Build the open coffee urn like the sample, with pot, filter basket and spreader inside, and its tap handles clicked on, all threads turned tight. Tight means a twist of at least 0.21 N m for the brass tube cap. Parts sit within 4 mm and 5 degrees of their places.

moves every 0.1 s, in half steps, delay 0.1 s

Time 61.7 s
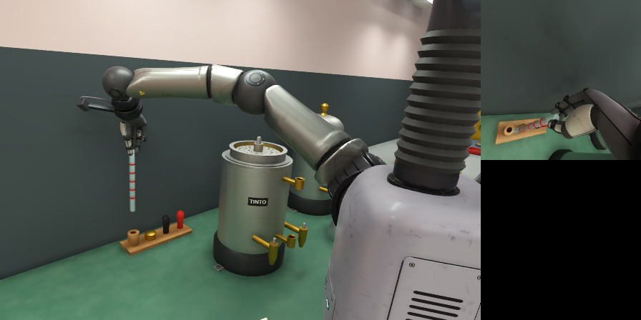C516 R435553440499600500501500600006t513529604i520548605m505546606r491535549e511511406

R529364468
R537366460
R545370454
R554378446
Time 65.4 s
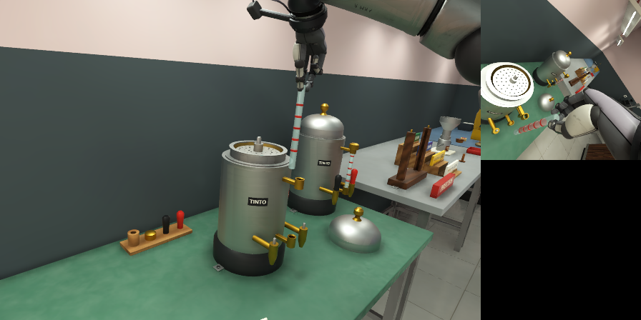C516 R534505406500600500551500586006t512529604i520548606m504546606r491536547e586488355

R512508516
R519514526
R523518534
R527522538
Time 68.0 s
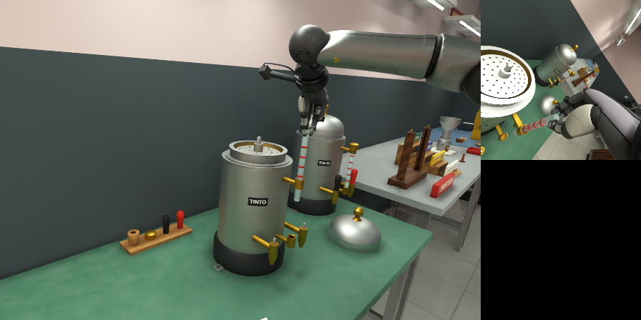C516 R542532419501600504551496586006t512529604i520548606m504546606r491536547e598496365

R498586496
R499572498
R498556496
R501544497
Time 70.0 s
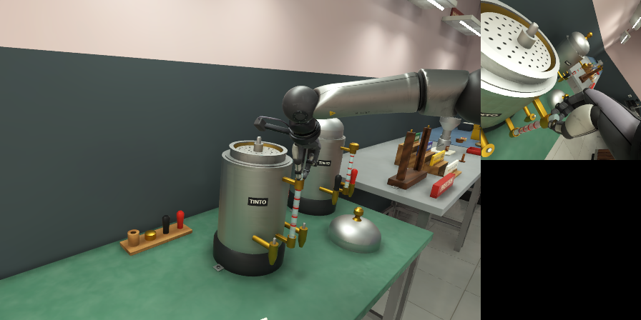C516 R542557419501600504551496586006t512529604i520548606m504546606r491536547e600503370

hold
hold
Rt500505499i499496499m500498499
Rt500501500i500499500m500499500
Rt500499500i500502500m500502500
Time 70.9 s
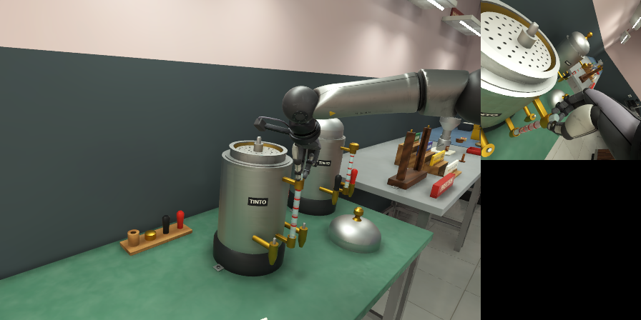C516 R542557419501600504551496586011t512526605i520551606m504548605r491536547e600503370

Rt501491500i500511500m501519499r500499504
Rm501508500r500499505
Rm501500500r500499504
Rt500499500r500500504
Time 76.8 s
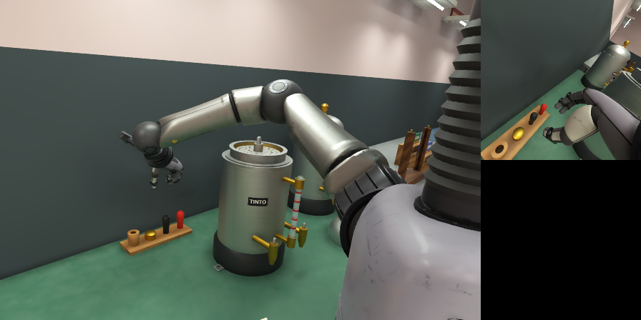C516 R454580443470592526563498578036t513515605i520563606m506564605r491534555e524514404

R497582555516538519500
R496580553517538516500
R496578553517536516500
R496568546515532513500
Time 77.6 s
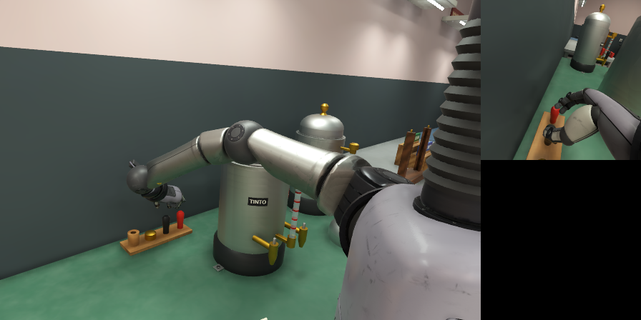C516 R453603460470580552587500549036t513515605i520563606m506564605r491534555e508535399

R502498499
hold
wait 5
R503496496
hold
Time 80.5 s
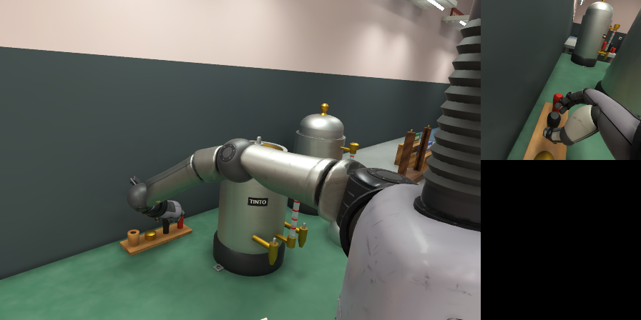C516 R453614460471580552587500549036t513515605i520563606m506564605r491534555e505544397

Ri500493500m500495500
Rt500505500i500493499m500495500
Rt500505499i500493499m500495500
Rt500505500i500493500m500495500
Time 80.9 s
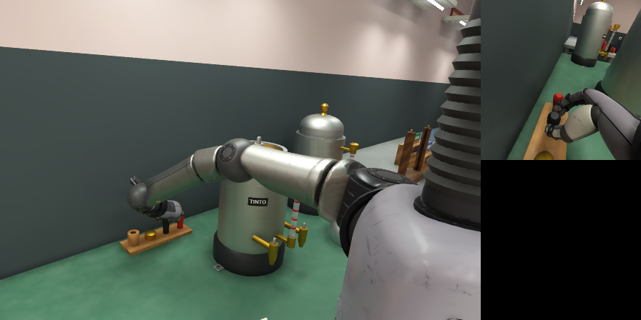C516 R453614460471580552587500549023t513521605i520555606m505558605r491534555e505544397

Rt500500499i500499500m500495500
Rm500495500
Rt500503499i499496499m500499500
Rt501509499i499493499m500499499r500500499
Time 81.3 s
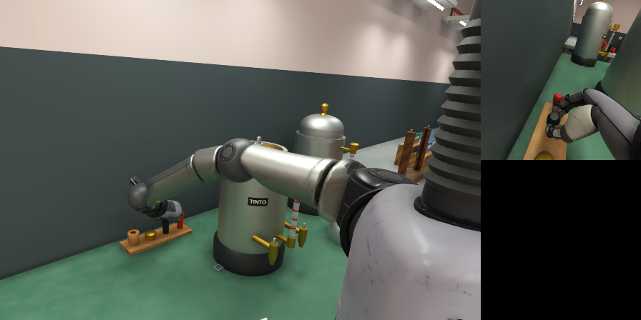C516 R453614460471580552587500549020t512520605i521553606m506553606r491534555e505544397

Rt501510499r500500497
Rm500498499
R501492497
R501478497r500500498
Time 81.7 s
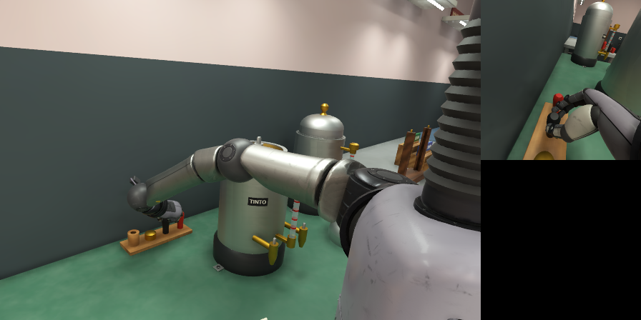C516 R453614460471580552587500549018t512522605i521552606m506553605r491534553e505544397

R501464497r500500498
R503450496t501509498r500500498
R503438492r500501498
R507426486i498493498m499497499
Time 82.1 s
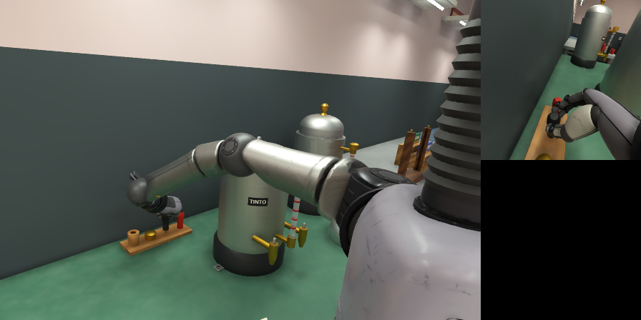C516 R453610460470580552587500549018t512522605i521552606m506554605r492534551e506541398

R512414474r500501498
R517404461
R523398445r500501499
R529400431t502510498r500501499
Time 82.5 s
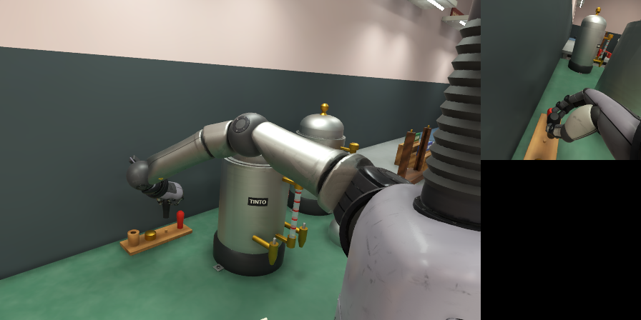C516 R454596457470580552587500549018t512522605i520552606m505553605r491535549e510530400

R534410417
R540422408
R543434400m500497498r500500499
R544446393
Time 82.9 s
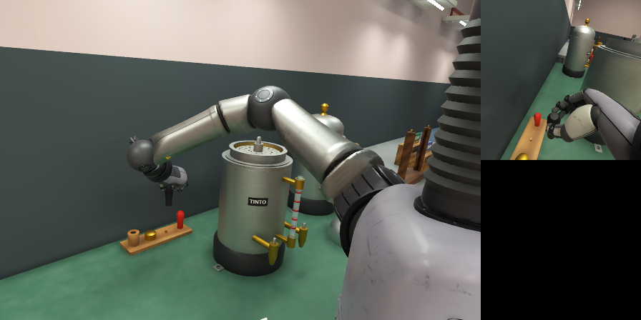C516 R460581444470580552587500549018t512522605i520552606m505553605r491536548e519516402

R544456393
R540468399
R538478411
R531486425
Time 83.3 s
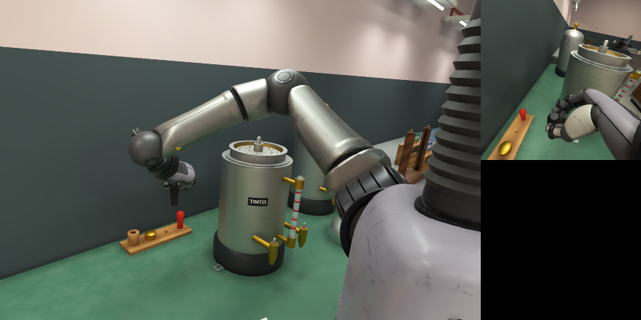C516 R467573427470580553587500549018t512522605i520552606m505553605r491536547e526509401

R523490445t500510497i499492497m500497499e503480488
R513494467
hold
hold
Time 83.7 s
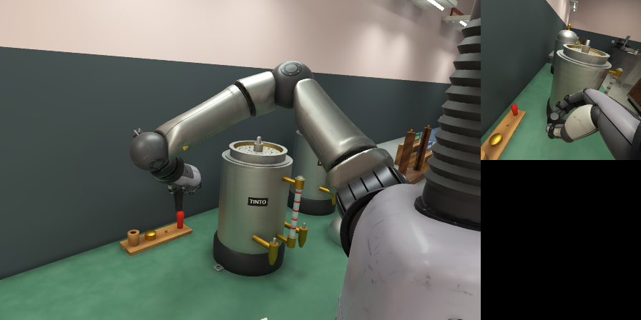C516 R471571417470580553587500549018t511522605i520552606m505553605r491536547e527505399

hold
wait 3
R498500496
Rt503510498i499494498
hold
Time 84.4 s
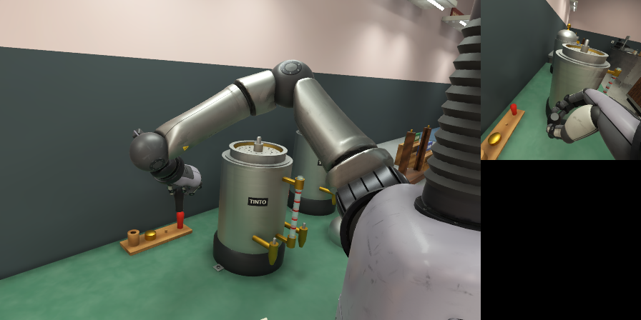C516 R471571416471580552587500549018t511522604i520551606m505553605r491536547e527505399

hold
hold
B497503496
B490511484
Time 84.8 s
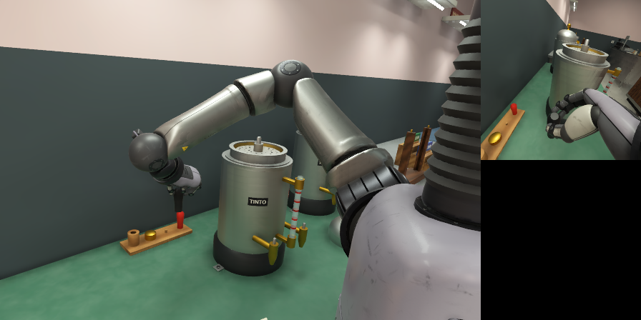C516 R471572416471580552587500549018t512522605i521552606m505553605r491536547e526505399

R503496496 B480523468
B470534453
B464542443
B463544440
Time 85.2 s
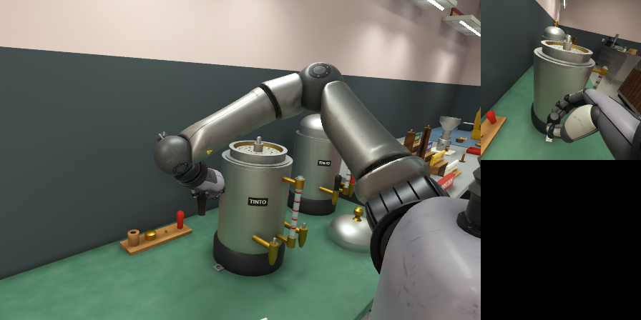C516 R489572413476580555592500540018t512522605i521552606m505553605r491536547e540505392

B466542443
B471534452
B479524466
B490511483
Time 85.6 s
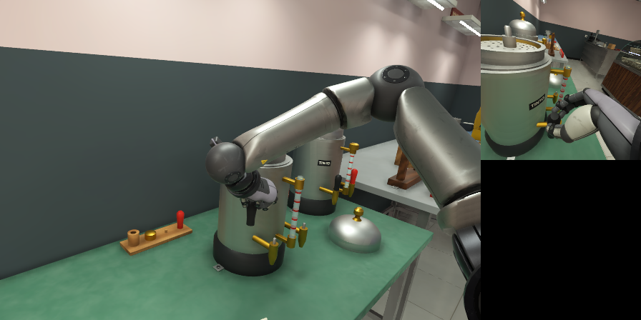C516 R517571403485580558597500525018t512522605i521552606m505553605r491536547e564505375

hold
hold
hold
hold
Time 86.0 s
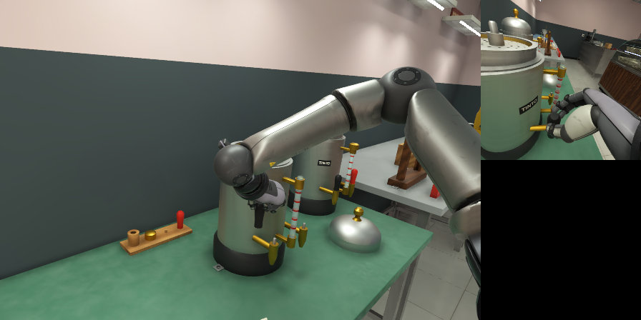C516 R519572404486580558597500524018t512522605i521552606m505553605r491536547e568505372

hold
hold
hold
R511506504500492500500t500510498i498493498m501498500
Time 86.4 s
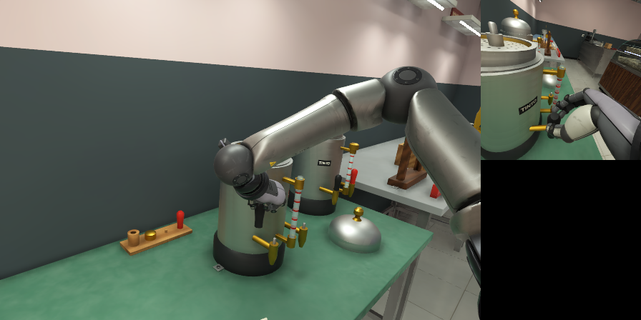C516 R519571403486580558597500524018t512522605i521552606m505553605r491536547e568505372

R525512510500484500500
R539520517500476500500
R548526522500470500500
R551530522500468500500
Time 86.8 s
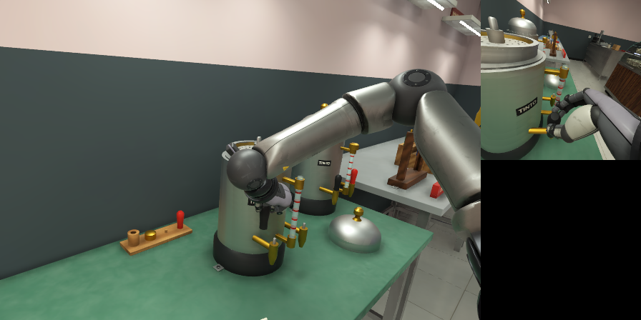C516 R523574405480580557595500532018t511522605i520552606m506554605r491536547e573506373

R550530521500468500500
R535522512500476500500t503510498i499492498m499497499
hold
hold
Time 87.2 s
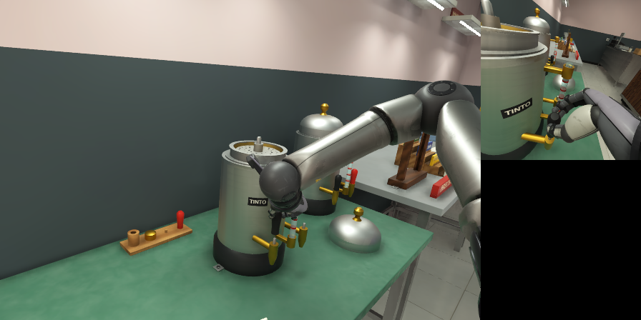C516 R530579409471580553588500548018t512522605i520552606m505554605r491536547e586509376

hold
hold
hold
R502498499
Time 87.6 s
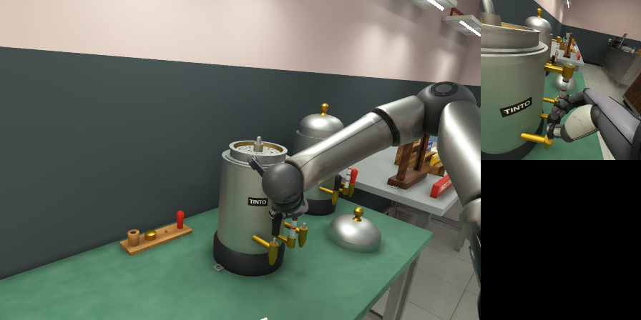C516 R530579409471580552587500549018t512522605i521552606m505553605r491536547e587510376

hold
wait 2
R499504498504500500500
R500510500507500501500
R502518499507500501500
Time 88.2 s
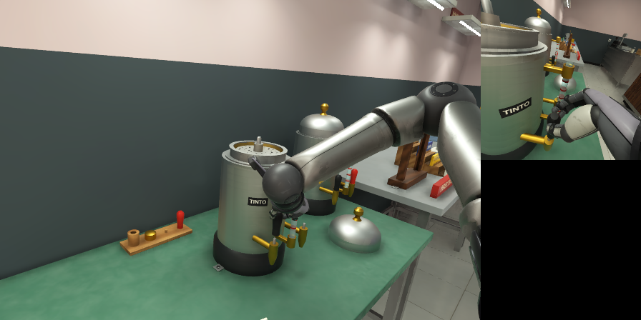C516 R531579409471579553587500549018t512522605i521552606m505553605r491536547e587510376

R502520499
R502520499503500501500
R499518498
R499512498
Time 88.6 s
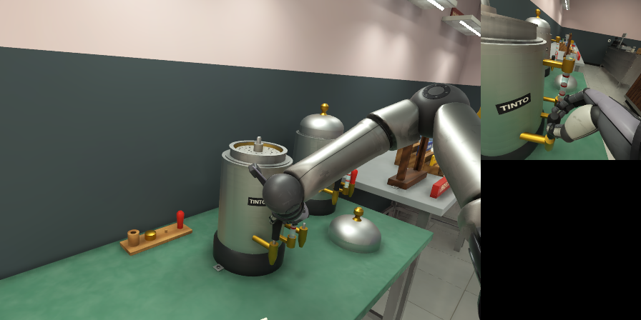C516 R531583409470578556587499549018t512522605i521552606m505553605r491536547e585510377

hold
hold
hold
R499504498t501513496i498491497m500495498
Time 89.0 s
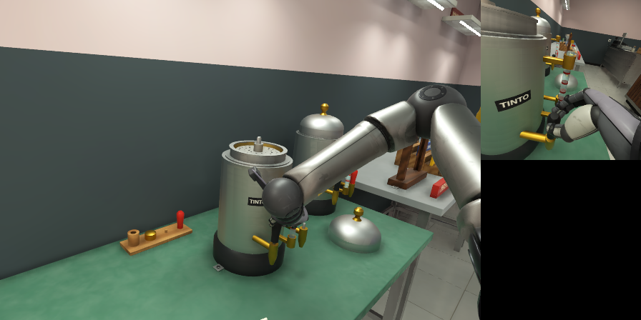C516 R531584409470577556587499549018t513522605i521552606m505553605r491536547e584511377

R499510498t502524491i497486494m500490495r500500501
R499520498t504535484i496480491m500485492
R499526498t504535483i496479491m499484492
R501530497t505535483
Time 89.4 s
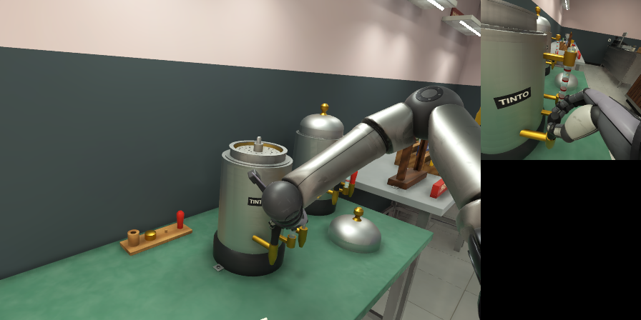C516 R531586409470577556587499549016t512524604i520551606m506553605r491536548e584512377

R501536497r500500499
Ri495480491
hold
R502514504
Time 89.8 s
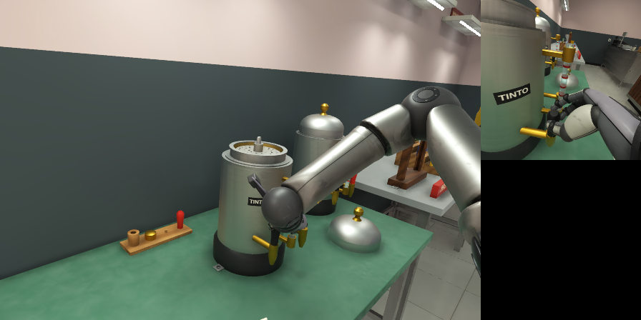C516 R530587408469576557587499549014t517525604i527552606m502552604r491536547e582512378

R501502506i489481492
R500500509
hold
hold
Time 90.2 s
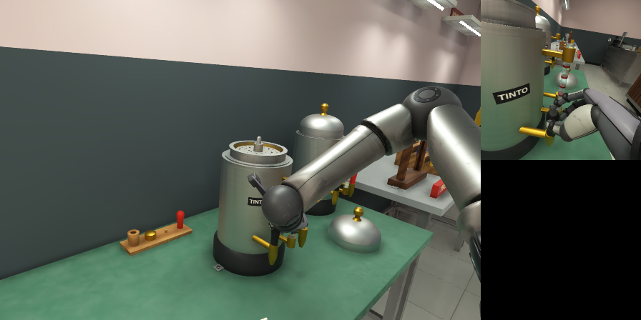C516 R531587408470577556587499549013t516525604i527552606m501551604r491536547e583512378

R501504506
hold
hold
R501500506
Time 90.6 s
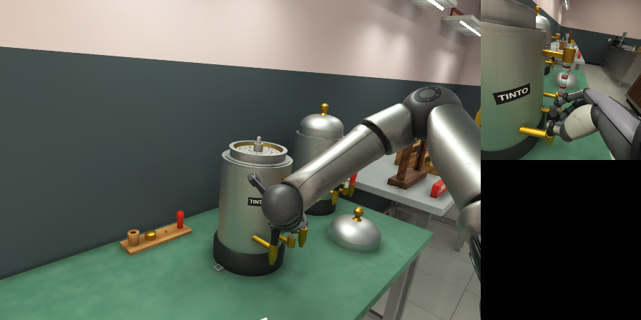C516 R531587408470577556587499549013t516525604i526552606m501551604r491536547e583512378

R501494506
hold
hold
hold
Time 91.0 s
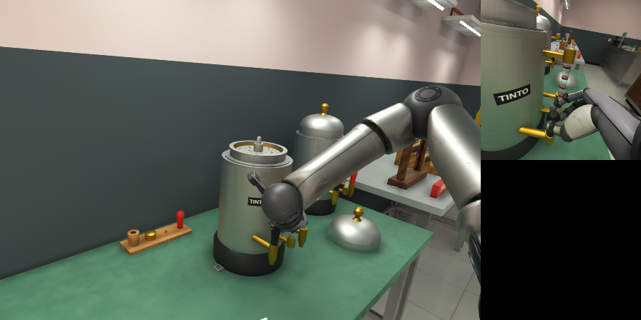C516 R531586409470578555587499549013t515525604i526551606m501551604r491536547e583512377

Rt502527489i493486495m503489494
R502500504t501510498i497496499m501496499
Rt500499500i500501500m500501500
R500496504t500498500i501502500m499502500
